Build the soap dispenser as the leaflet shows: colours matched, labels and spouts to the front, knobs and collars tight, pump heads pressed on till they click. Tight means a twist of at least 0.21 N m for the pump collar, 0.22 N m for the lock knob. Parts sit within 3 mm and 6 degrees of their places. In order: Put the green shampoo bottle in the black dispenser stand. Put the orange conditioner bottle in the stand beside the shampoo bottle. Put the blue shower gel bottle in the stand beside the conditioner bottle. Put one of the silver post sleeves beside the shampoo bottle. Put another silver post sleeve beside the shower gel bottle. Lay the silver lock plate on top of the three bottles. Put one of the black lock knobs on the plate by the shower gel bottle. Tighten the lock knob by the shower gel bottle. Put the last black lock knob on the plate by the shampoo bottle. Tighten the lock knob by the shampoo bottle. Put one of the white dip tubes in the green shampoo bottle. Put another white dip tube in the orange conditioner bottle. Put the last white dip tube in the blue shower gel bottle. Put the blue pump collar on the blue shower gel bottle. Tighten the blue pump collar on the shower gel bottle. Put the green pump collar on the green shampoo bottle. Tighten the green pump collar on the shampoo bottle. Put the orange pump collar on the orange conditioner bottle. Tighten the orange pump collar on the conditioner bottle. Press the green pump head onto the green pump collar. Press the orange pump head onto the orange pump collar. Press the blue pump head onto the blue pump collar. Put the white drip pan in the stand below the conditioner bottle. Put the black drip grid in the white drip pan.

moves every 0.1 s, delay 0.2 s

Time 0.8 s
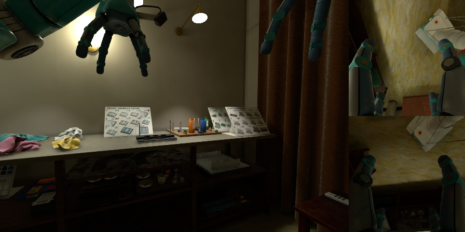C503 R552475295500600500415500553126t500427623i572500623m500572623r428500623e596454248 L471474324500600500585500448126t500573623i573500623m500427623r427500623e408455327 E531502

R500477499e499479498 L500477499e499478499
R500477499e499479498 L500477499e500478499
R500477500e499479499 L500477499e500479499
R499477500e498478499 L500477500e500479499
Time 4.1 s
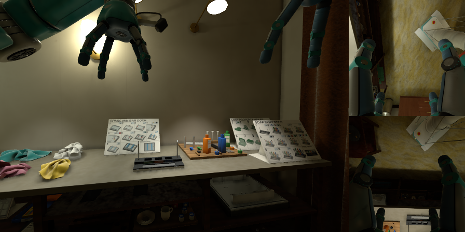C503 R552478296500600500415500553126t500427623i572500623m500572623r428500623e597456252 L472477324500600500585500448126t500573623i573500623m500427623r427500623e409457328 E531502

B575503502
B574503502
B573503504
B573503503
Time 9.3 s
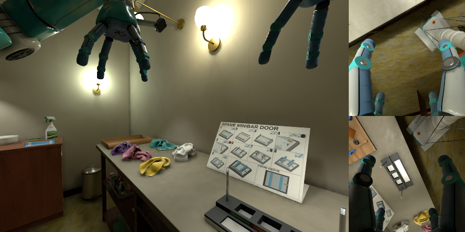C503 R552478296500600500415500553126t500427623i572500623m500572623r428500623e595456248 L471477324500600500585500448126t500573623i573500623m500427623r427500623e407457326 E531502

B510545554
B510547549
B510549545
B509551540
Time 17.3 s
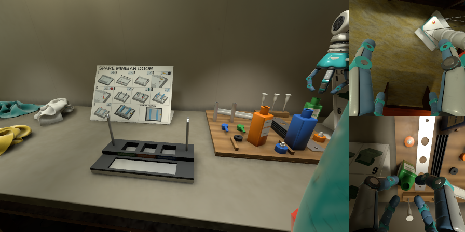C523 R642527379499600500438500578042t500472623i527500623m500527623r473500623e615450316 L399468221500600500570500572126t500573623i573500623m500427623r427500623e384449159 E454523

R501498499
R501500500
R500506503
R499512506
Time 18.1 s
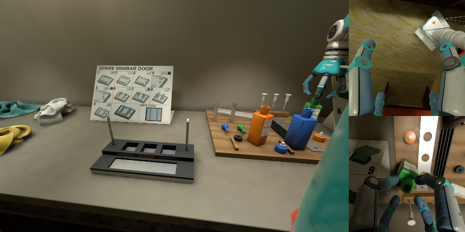C523 R642533381499600500439499579042t500472623i527500623m500527623r473500623e612453321 L399468221500600500570500572126t500573623i573500623m500427623r427500623e384449159 E454523

hold
R501501500
hold
hold
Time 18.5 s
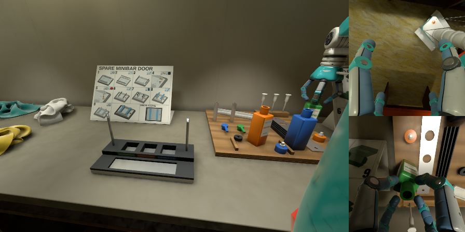C523 R642538382499600500439499579042t500472623i527500623m500527623r473500623e610454323 L399468221500600500570500572126t500573623i573500623m500427623r427500623e384449159 E454523

hold
hold
R499497499
hold
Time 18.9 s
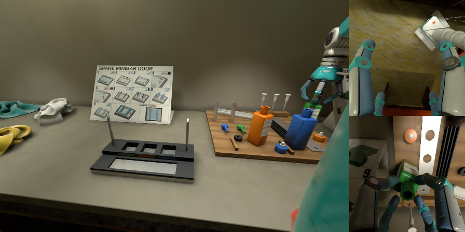C523 R642538382500600500439499579042t500472623i527500623m500527623r473500623e610454324 L399468221500600500570500572126t500573623i573500623m500427623r427500623e384449159 E454523

R500497500
hold
hold
hold
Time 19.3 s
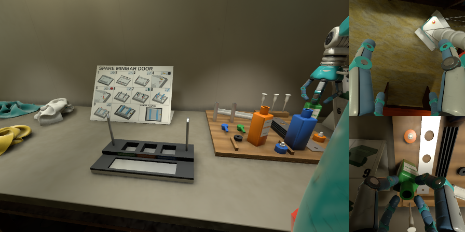C523 R642537382499600500439499579042t500472623i527500623m500527623r473500623e610454323 L399468221500600500570500572126t500573623i573500623m500427623r427500623e384449159 E454523

Rt500505500i496500500m500496500r504500500
hold
Rt500505500i496500500m500496500r504500500
Rt500505500i496500500m500496500r504500500
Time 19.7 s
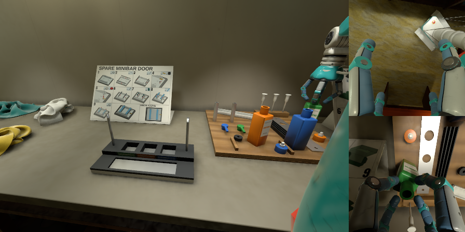C523 R642537382499600500439499579038t500475623i526500623m500526623r474500623e610454323 L399468221500600500570500572126t500573623i573500623m500427623r427500623e384449159 E454523

Rt500505500i496500500m500496500r504500500
Rt500505500i496500500m500496500r504500500
Rt500505500i496500500m500496500r504500500
Rt500505500i496500500m500496500r504500500
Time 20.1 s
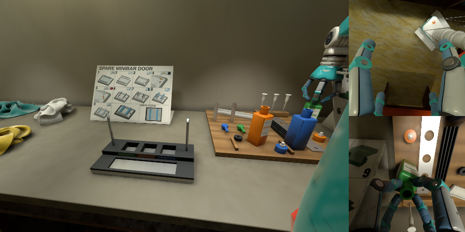C523 R642537382499600500439499579027t500481623i521500623m500521623r479500623e610454323 L399468221500600500570500572126t500573623i573500623m500427623r427500623e384449159 E454523

Rt500505500i496500500m500496500r504500500
Rt500502500i495500500m500495500r505500500
Rt500500499i495500500m500501500r505500500
R500499500t500505498i496500498m500495498r504500498
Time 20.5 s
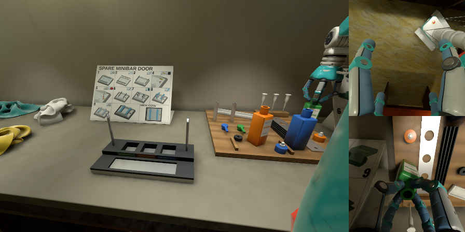C523 R642537382499600500439499579020t500485624i517500623m500518623r483500623e610454323 L399468221500600500570500572126t500573623i573500623m500427623r427500623e384449159 E454523

Rt500510495i489500494m500488494r511500494
Rt500515493i483500490m500480490r517500490
Rt500515492i481500489m500479489r519500489
Ri482500490m500480489r518500490
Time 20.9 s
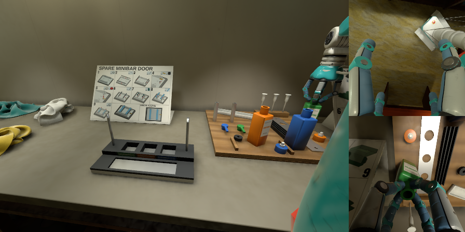C523 R642537382499600500439499579018t500486623i516500623m500517623r484500623e610454323 L399468221500600500570500572126t500573623i573500623m500427623r427500623e384449159 E454523

hold
hold
hold
hold
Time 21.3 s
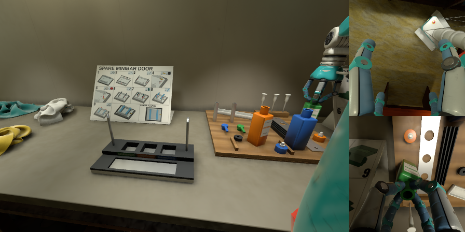C523 R642537382499600500439499579017t500487623i515500622m500517623r485500622e610454323 L399468221500600500570500572126t500573623i573500623m500427623r427500623e384449159 E454523

hold
hold
R497487499
R491476499
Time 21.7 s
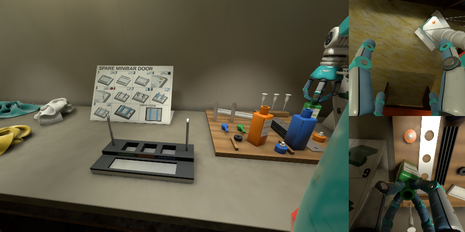C523 R642537382499600500439499579017t500487623i515500622m500517623r485500622e610454323 L399468221500600500570500572126t500573623i573500623m500427623r427500623e384449159 E454523

R476473499
R461475500500499500500
R452481502500497500500
R448487501500496500500
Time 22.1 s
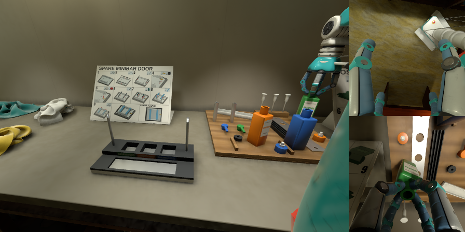C523 R634529382499600501438499579017t500487623i515500622m500517623r485500622e614451317 L399468221500600500570500572126t500573623i573500623m500427623r427500623e384449159 E454523

R446492501499496500500
R446495501499497500500
R445497501500497500500
R445498500500496500500
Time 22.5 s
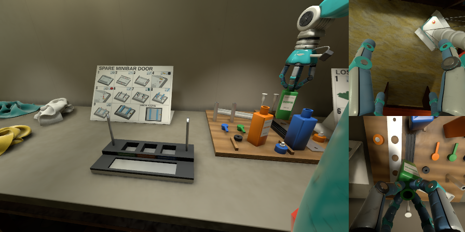C523 R611524383500600500434500575017t500487623i515500622m500517623r485500622e616448314 L399468221500600500570500572126t500573623i573500623m500427623r427500623e384449159 E454523

R445499499500496500500
R445499499500496501500
R446499498500496501500
R446499496500496501500
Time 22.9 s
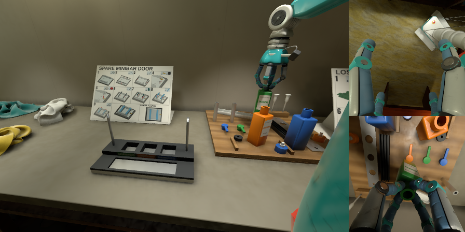C523 R590524383500600500431500572017t500487623i515500622m500517623r485500622e613448318 L399468221500600500570500572126t500573623i573500623m500427623r427500623e384449159 E454523

R446499494500496500500
R446499493500496500500
R446499492500496501500
R446499490500496501500
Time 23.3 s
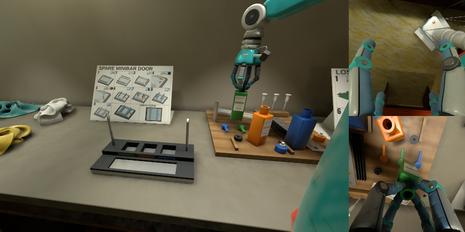C523 R563525381500600500426500567017t500487623i515500622m500517623r485500622e607450325 L399468221500600500570500572126t500573623i573500623m500427623r427500623e384449159 E454523

R447499488500496500500
R447499486500497500500
R448499484500497500500
R448499483500496500500
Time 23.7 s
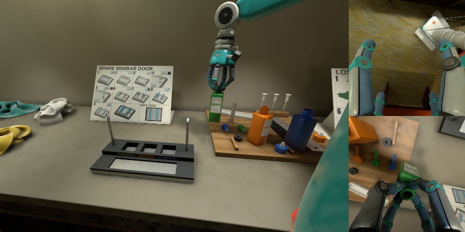C523 R542525377500600500422500563017t500487623i515500622m500517623r485500622e597453334 L399468221500600500570500572126t500573623i573500623m500427623r427500623e384449159 E454523

R449499482500496500500e465503517
R449499481500496501500
R450499479500496501500
R450499478500496500500
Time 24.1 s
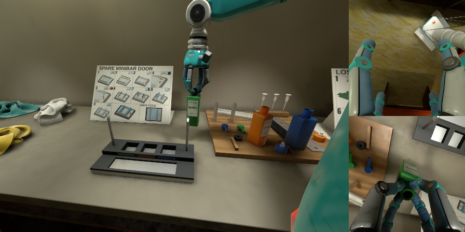C523 R516526369500600500419500558017t500487623i515500622m500517623r485500622e583455342 L399468221500600500570500572126t500573623i573500623m500427623r427500623e384449159 E454523

R450499478500496500500
R451500478500496500500e455504507
R451500477500496501500e455503504
R451501477500497501500e454504501
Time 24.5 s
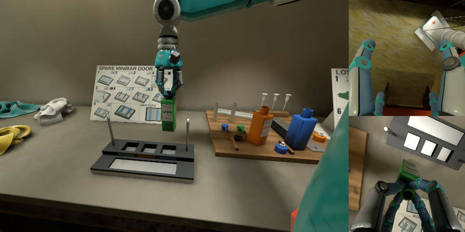C523 R494526360500600500415500553017t500487623i515500622m500517623r485500622e566458347 L399468221500600500570500572126t500573623i573500623m500427623r427500623e384449159 E454523

R453502479501497501500
R457504480501497500500
R466505484500497500500
R478506489
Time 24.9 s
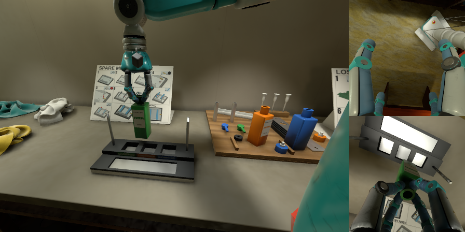C523 R472528351500600500413499549017t500487623i515500622m500517623r485500622e546459348 L399468221500600500570500572126t500573623i573500623m500427623r427500623e384449159 E454523

R490503495
R498500498
hold
hold
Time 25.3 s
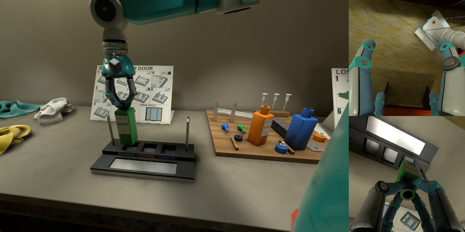C523 R464530347500600500412500547017t500487623i515500622m500517623r485500622e535462347 L399468221500600500570500572126t500573623i573500623m500427623r427500623e384449159 E454523

hold
hold
hold
R502497499
